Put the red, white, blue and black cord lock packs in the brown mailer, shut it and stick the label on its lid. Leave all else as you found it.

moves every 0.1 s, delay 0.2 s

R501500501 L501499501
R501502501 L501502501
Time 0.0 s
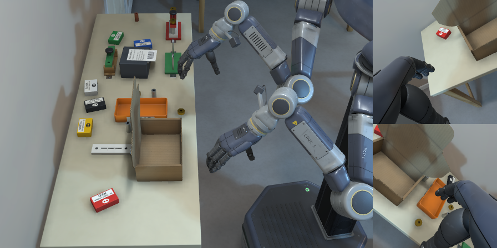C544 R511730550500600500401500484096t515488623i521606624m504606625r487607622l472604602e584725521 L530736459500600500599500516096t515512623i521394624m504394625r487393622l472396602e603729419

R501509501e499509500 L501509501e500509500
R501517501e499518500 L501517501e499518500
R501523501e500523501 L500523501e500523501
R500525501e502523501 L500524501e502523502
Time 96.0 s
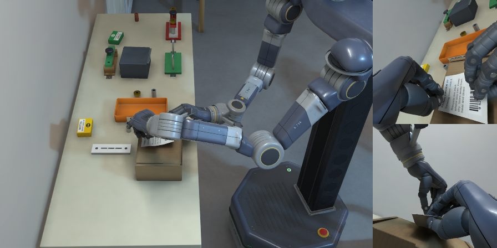C544 R489758508422541453453412501000t515541623i521552625m505555624r488559621l472553609e575773603 L468758508486597521555526420000t514461624i521452625m504451625r488449622l472410609e557744477

hold
L501499500
hold
hold
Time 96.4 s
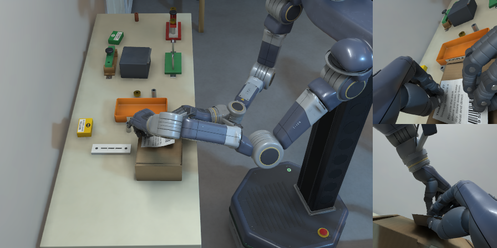C544 R489758508422541453453412501000t515541623i521552625m505555624r488559621l472553609e575773603 L468759509486597522555526420000t514461624i521452625m504451625r488449622l472410609e558745478

R501499501t501505499i500497499m500499500 L501506501
Rt500499500i500499500m500499500 L501512501
Rt500498500i500502500m500502500r500502500l500502500 L501513501
R500498501t500497500i500503500m500503500r500503500l500503500 L501510500t500497499
Rt500497500i500504500m500505500r500505500l500505500 L501508500t500495498i500499499m500501499
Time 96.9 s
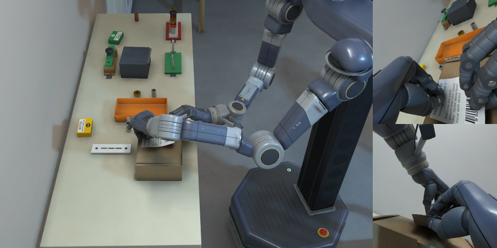C544 R489758508422541453453412501000t515541624i521552625m505555624r488559621l472553609e575773603 L468762510486597522555526420000t514461624i521452625m504451625r488449622l472410609e558746478

R500498500t500492500i500511500m500509500r500508500l500508500 Lt501491496i500502498m500502498
Rt501490500i500510500m500506501r500506501l500511500 Lt501489496i500504498m500503498
R499499501t501490500i500508500m500504501r500502501
Rt502492500m500502501r500498501l500506500 Lt501491496i500503498
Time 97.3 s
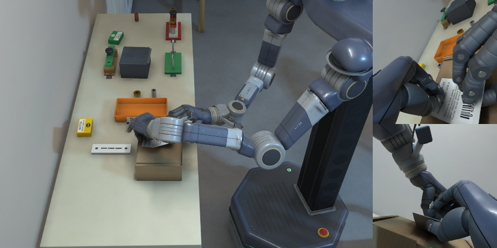C544 R489757508422541453453412501008t514535624i521557625m505560624r488565621l472558609e574773602 L468763509485596522555526421000t514459623i521451625m504451625r488449622l472410609e559746479

R500499501 L501506502i500502498
Li500502498
Lt501492497i500502498
R500499501500500499500t501501500 Li499502498
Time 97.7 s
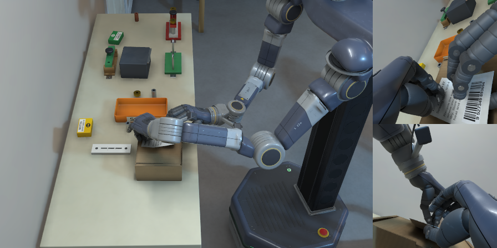C544 R488757508422541453453412501026t515524624i521565625m505565625r488566622l472568609e574773602 L468763509485596522555526421000t514458621i523452625m504451624r488449622l472410609e559747479

R497499502500500494500t501502501 Lt502491497i499503498
R494500502499500487500t501503501 Lt502490497i498503498
R494502502499500483500
R495503501500500482500t500503500 Li499504498
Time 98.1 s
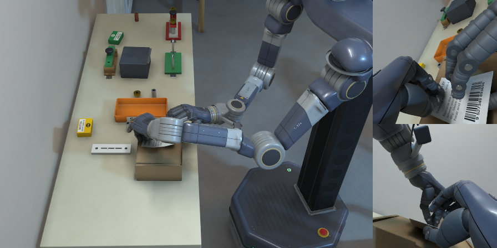C544 R488757509425546453447415501025t516525624i521565625m505565625r488565622l472568609e573773602 L468763509485596522555526421000t513458621i522452625m504451624r488449622l472410609e559747479

R496504501500500482500 Lt503490497i499504498
R497504501500500481500 Lt503489497
R497504501500500481500
R497504500500500482500 Li499505498
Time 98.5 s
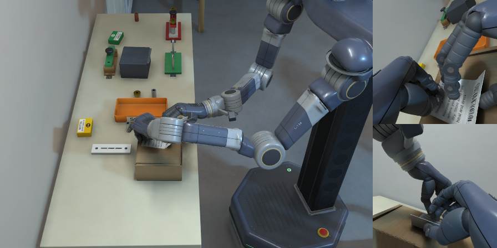C544 R486759509440564452426432501021t516530624i521565625m505565625r488565622l472568609e569772599 L468763509485596522555526421000t513457622i522452625m504451624r488449622l472410609e559747479

R498504500500500482500t498498500
R499504500500500482500
R501502501500500489500 Li499504498
R503500501 Lt503491496i500504498
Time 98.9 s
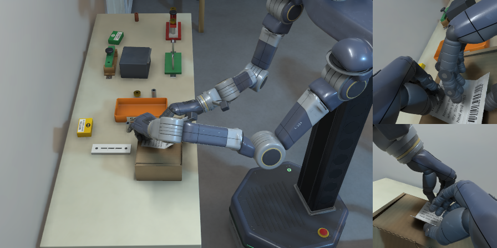C544 R486761509457577452412452501022t516528624i521565625m505565625r488565622l472568609e565770596 L468763509485596522555526421000t513457622i521452625m503450625r488449622l472410609e559747479

R505499501 Lt502491496i500504498
R505499501
R504500501 Lt502492496i500503498m501502499
R504499501t500501500 Lt502491497i499503498
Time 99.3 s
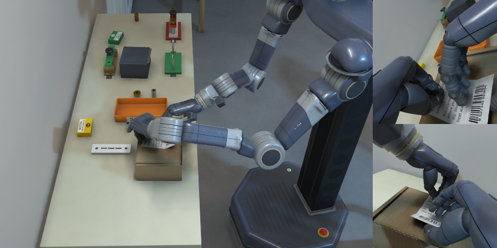C544 R488761509465580452408461501022t515528624i521565625m505565625r488565622l472568609e563769594 L468763509485596522555526421000t513456622i522452625m503450625r488449622l472410609e559747479

R506498501
R507497500500500501500 Lm500503499
R505498500 Lt503490497i499504498
R502499501500500501500
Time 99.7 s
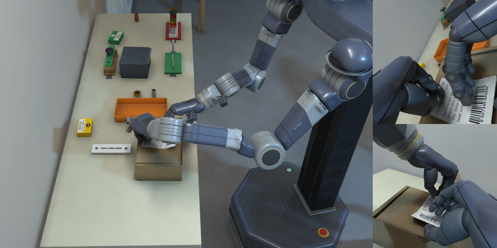C544 R490761509465580452408460501022t515528624i521565625m505565625r488565622l472568609e564770595 L468763509485596522555526421000t513456622i522452625m504450625r488449622l472410609e559747479

R500500501
Lt503490497i498505498
hold
hold
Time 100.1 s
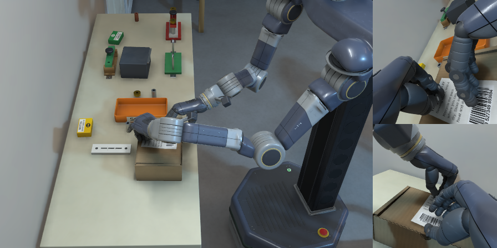C544 R491761508464580452409459501022t515529624i521565625m505565625r488565622l472568609e564770595 L468763509485596522555526421000t513456622i522452625m504450625r488449622l472410609e559747479

R506490506501499501500t500491500i500509500m499509500r500509500l500509500 L502498504
R513480512503498501500t500483500i500517500m499517500r500515500l500517501 L505491505
R523476519506497502500t500482500i500518500m500517500l500517500 L516488504
R531476524508496504500m500511500r500512500l501510500 L527492501t504489496
R536479528509496505500 L523503501
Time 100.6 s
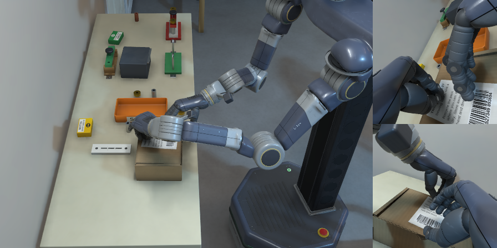C544 R494755512464581454409458498044t515518625i521577625m504577625r488576622l472580610e565770596 L469761510486597521555526420000t512456623i521452625m504450625r488449622l472410609e560748478

R537484529509496504500i500501500 L511512500
R531489525508496503500 L503513500t504493498i500504498m501503498
R523493519507497503500 L500509500t503500500i501500500m500501500
R513496511 Lt502501500i501499500
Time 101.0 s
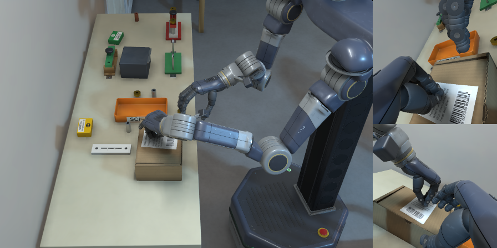C544 R509747524461584462412453487060t515509624i521584625m504584625r488585622l473586609e572772600 L477763510485597522555526420000t512456623i521452625m504450625r488449622l472410609e565753479

L501505501t502497498i500502499m500502499
L502498501t503491497i499505498m501504498
L507490501
L519487500t503490497i499504498
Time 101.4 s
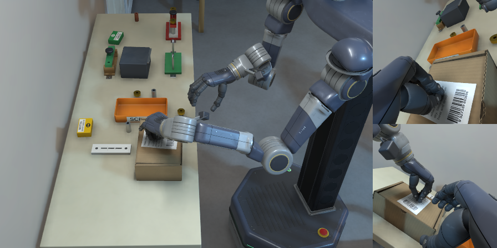C544 R514746528460585465414452483060t515509624i521584625m504584625r488585622l473586609e574773601 L477763510485596522555526421000t513457622i522452625m504450625r488449622l472410609e565753479

L529492500
L524504501t504489497i499505498
L512513501
L503513501t504489496
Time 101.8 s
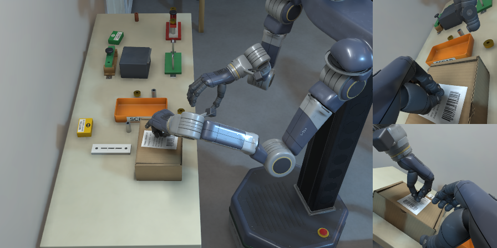C544 R513746528460585465414452483060t515509624i521584625m504584625r488585622l473586609e574773601 L484760510485597521555526420000t513456623i522452625m504450625r488449622l472410609e569756478

L500509500t503493498i499503499m500503499
Lt503497499i499501500m500502499
L500504501t503493498i499504498m500504498
L499495501
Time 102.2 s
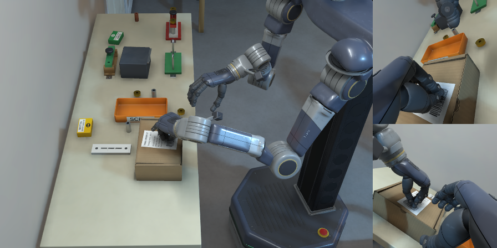C544 R514746528460585465414452483060t515509624i521584625m504584625r488585622l473586609e574773601 L487764510485596522555526421000t513455623i522452625m504449626r488449622l472410609e572759479

L498485501t503492497i499506497
L499485501t503495498i499503498m500503498
Li499502499
Lt504493498i499503499
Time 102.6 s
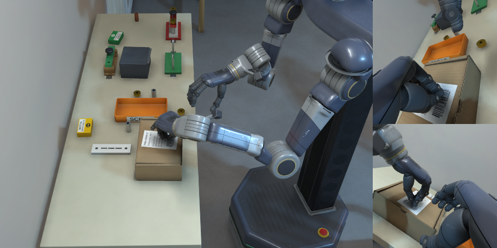C544 R513746528460585465414453483060t515509624i521584625m504584625r488585622l473586609e574773601 L486761510486597521555526420000t512456623i521452625m504449626r488449622l472410609e571757479

Lt504490497i499504498m501504498
Lt504489496i499505497
hold
Lt504497499i500501499m500502499
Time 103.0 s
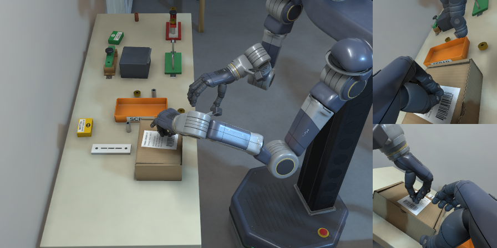C544 R514746528460585465414452483060t515509624i521584625m504584625r488585622l473586609e574773601 L486759510486597522555526420000t512456623i521451625m504449625r488449622l472410609e570757479

R502500500 Lt503500500i501499500m500501499
hold
Lt502499499i501498500
Lt502499499
hold
L502497494501499501500t502502500i501493502m500498500r499497500
L504492482502497503500t501515502i503482503m499485502r499488501l500499500
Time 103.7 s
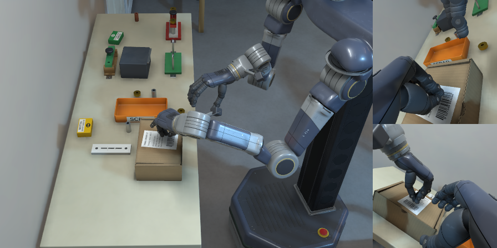C544 R514746528460585465414452483060t515509624i521584625m504584625r488585622l473586609e574773601 L486760510486597522555526420000t512458623i521452625m504449625r488449622l472410609e570757479

L506488470504494505500t501530502i503468503m499473502r499470502l500501500
L508485460505492506500t501531501i501464501m500472500r499470501l501504501
L509483455506491506500i499478498r499480499l501505501
L509482454506491506500i498490497m501490498r501493498l500500499e511500487
